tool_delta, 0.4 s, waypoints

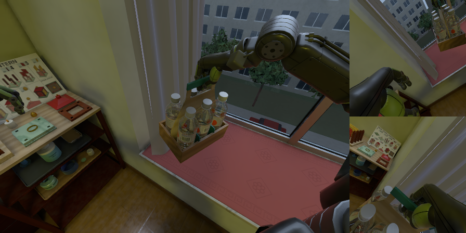R 88 257 412, -16 98 15, -68 -21 70, 0, tips 14 49 121, 21 53 125, 4 50 123, -11 44 119, -27 53 109. L -428 255 272, 6 99 11, -52 12 -84, 49, tips 15 -15 124, 24 -79 126, 6 -79 125, -10 -40 66, -22 -39 59. Base. Camera 1433, 0 68 73, 100 0 0

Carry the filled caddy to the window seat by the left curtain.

R478499540500497515500t506530480i498479489m501493496r500499500l501498499 L500501499t500500500i500500500r500500499l500500500 B499501500
